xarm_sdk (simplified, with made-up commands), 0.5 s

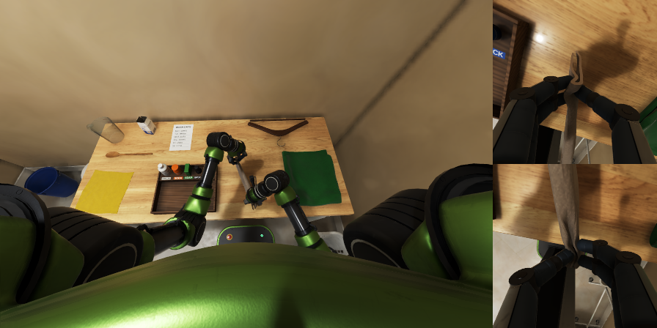R 281 -51 158, 3 1 -100, 29 -96 0, 3, tips 0 -10 143, 12 12 145, -12 10 145. L 501 26 157, 0 0 -100, 32 -95 1, 0, tips 0 8 142, 12 -9 144, -12 -10 145. Base. Camera 95 -3 942, 44 -2 -90, -4 -100 0
right.set_servo_cartesian([280.8, -51.4, 157.8, -179.8, -2.1, 17.0])
right.set_gripper_position(23)
right.move_thumb(0.0, -9.7, 143.2)
right.move_index(11.5, 11.5, 145.4)
right.move_middle(-11.5, 10.0, 144.9)
left.set_servo_cartesian([501.3, 25.7, 157.1, 179.7, 0.0, 18.8])
left.set_gripper_position(0)
left.move_thumb(0.0, 7.6, 142.1)
left.move_index(11.5, -9.3, 144.4)
left.move_middle(-11.5, -9.7, 144.6)
base.move(0.0, 0.0, 0.0)

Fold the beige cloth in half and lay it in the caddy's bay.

right.set_servo_cartesian([248.7, -24.4, 186.5, -183.4, -6.1, 32.0])
right.set_gripper_position(0)
right.move_thumb(0.0, -1.2, 139.5)
right.move_index(11.5, 3.5, 142.4)
right.move_middle(-11.5, 4.2, 142.6)
left.set_servo_cartesian([424.3, 131.1, 185.6, 183.4, 3.6, 41.4])
left.set_gripper_position(2)
left.move_thumb(0.0, 1.5, 139.4)
left.move_index(11.5, -4.6, 142.7)
left.move_middle(-11.5, -3.9, 142.3)
